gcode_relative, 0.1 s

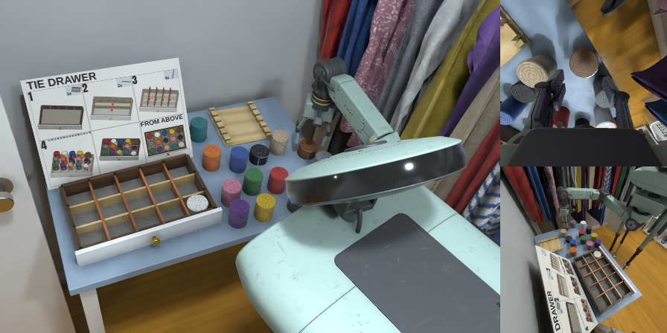R 589 -436 88, 0 0 -100, -75 -66 0, 65. Base. Camera -74 469 1056, 49 -50 -72, -61 -78 12

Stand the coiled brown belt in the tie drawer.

G91 G1 X0.5 Y-0.1 Z-9.8
